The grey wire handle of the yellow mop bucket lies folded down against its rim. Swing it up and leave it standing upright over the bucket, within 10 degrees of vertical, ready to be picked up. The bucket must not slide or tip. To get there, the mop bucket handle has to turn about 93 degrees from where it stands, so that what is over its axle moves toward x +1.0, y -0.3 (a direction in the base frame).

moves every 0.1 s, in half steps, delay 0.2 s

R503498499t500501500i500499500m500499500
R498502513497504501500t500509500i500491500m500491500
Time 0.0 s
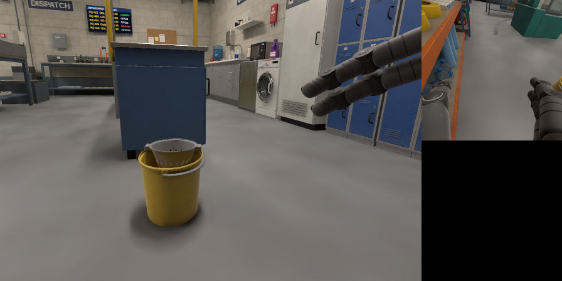C515 R538507307418557499492491599152t500408677i515590678m485590678e588373371

R492506538496508499500t500512500i500488500m500488500
R484514564494512498500t500511499i500489499m500489499
R479518582491516499500t500508499i500490499m500490499e483518558
R477522593491520499500t500507500i500489500m500489500e482520560
R477522593490520501500t500506500i500488500m500488500e482522567
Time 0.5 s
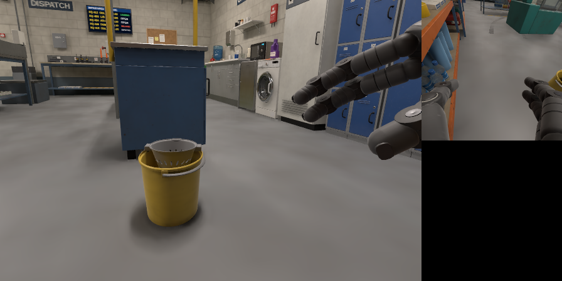C515 R535510317418557502500495600133t500421677i515577678m485577678e586375377

R477524593490520501500t500506500i500488500m500488500e481526572
R477522593491520499500t500507500i500495500m500495500e485526577
R479522594491520499500t500508500i500495500m500495500e488526580
R477524593491520499500t500508500e491530583
R477524593491520499500t500499500i500497500m500497500e493532587
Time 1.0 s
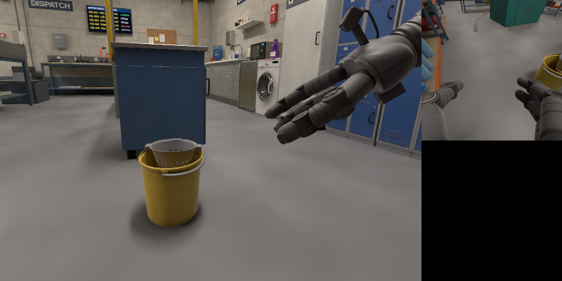C515 R528517343420559512518505598108t500431677i515562678m485562678e582380396

R477524593489520498500t500509501i500489500m500489500e498538594
R477524593488520499500t500503500i500499500m500499500e498550609
R476526594490520501500t500502500i500501500m500501500e498564616
R478526591491520499500t500500499e503568615
R478526591491520499500e512568613
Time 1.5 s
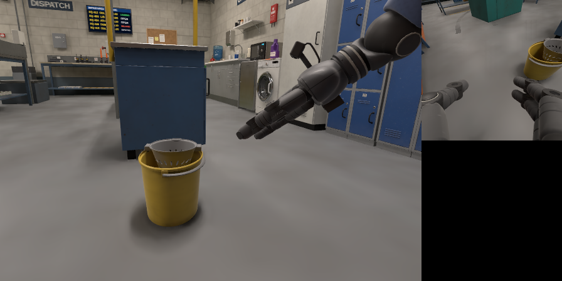C515 R521524370424561520536515592093t500440677i515555678m485555678e581389422

R477526593490520501500e519566613
R477526593490520501500e525564608
R477528593491518499500e531564602
R477528593491520499500e535566600
R477526593490520501500
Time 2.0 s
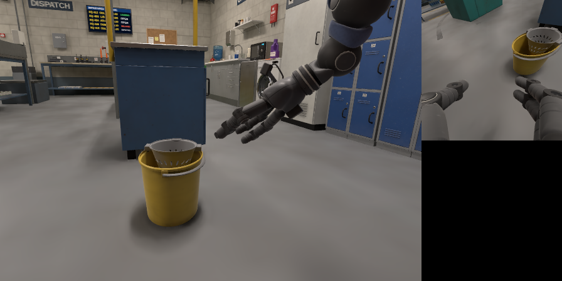C515 R514533396429565528553522582095t500440676i515558678m485558678e585406453

R475528592490520501500
R475528592490518501500
R478528588491518499500e544576579
R478528588490518501500e549600585
R477530590490518501500e555612584
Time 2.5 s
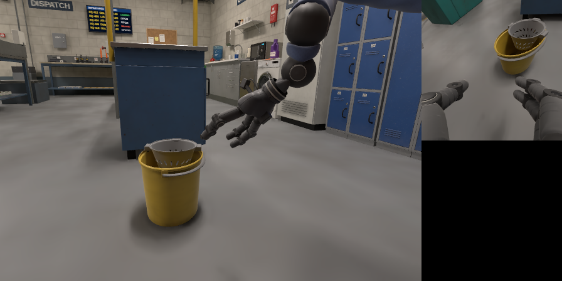C515 R507542422436569534567529568096t500440676i515558678m485558678e596422476

R477530593490518501500e554606571
R476530594491520499500e547594555
R477530593490520501500e540570541
R477530593490518501500e537540531
R474530593490518501500
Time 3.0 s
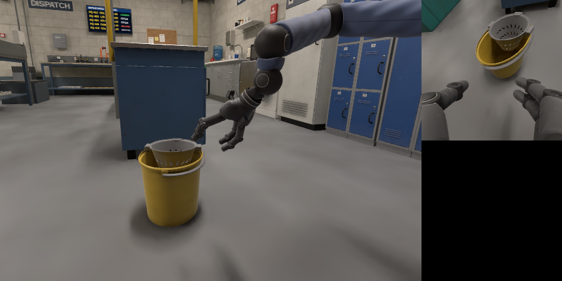C515 R500552450445574539580534550096t500440676i515558678m485558678e611452498

R475530592490518501500
R477534593490520501500
R477534593490520501500
R476528587490518501500
R480524573493514500500
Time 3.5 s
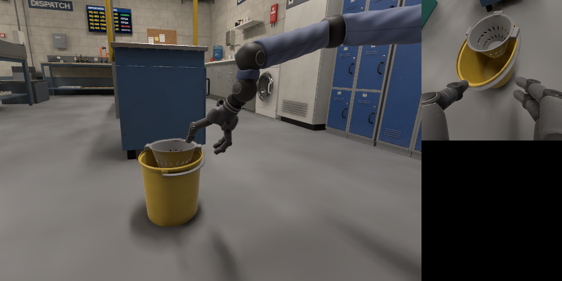C515 R494561474452578541587537532096t500440676i515558678m485558678e617456502

R486518558494512501500
R489514543494510501500
R492506526
R498500511
hold
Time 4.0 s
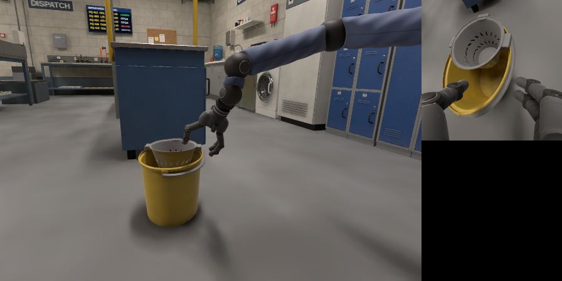C515 R489568491457581541590538519096t500440676i515558678m485558678e618459503

R501496498500500500500
R501496498
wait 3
R502492497
hold
hold
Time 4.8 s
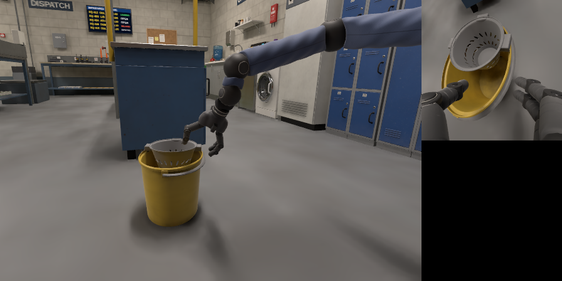C515 R489568492457581541590538519096t500440676i515558678m485558678e618459503

hold
R501518503
R499540504500498500500
R499556504
R498562503
